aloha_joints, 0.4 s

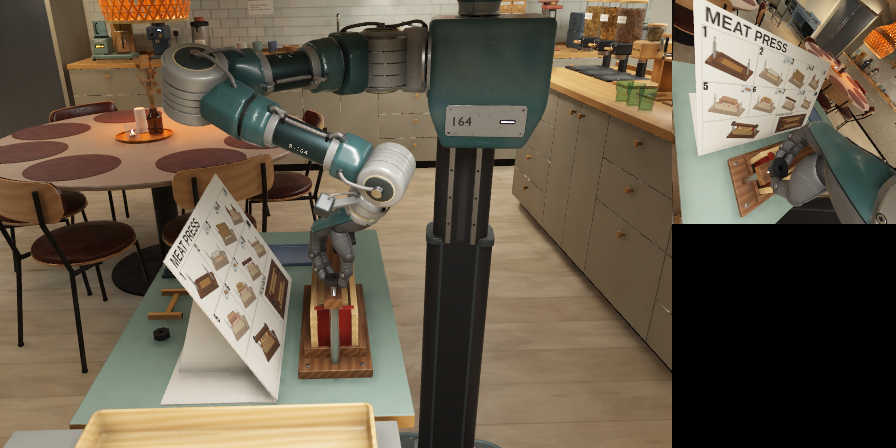R joints 90 52 -118 133 90 -102 -148, 282 -223 181, 0 0 -100, -63 -78 0, 24, tips 14 24 124, 23 64 126, 6 62 125, -10 43 56, -22 42 51. Torso joints 808. Base. Camera 1105 -67 622, -91 -16 -38, -17 99 -2
[1.574, 0.912, -2.053, 2.314, 1.569, -1.780, -2.590, 0.24, 0.014, 0.024, 0.124, 0.023, 0.064, 0.126, 0.006, 0.062, 0.125, -0.010, 0.043, 0.056, -0.022, 0.042, 0.051, 0.808, 0.000, 0.000, 0.000]

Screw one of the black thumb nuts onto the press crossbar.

[1.564, 0.912, -2.058, 2.307, 1.556, -1.774, -2.593, 0.09, 0.015, 0.039, 0.120, 0.022, 0.056, 0.124, 0.006, 0.056, 0.122, -0.010, 0.044, 0.055, -0.021, 0.041, 0.052, 0.808, 0.000, 0.000, 0.000]
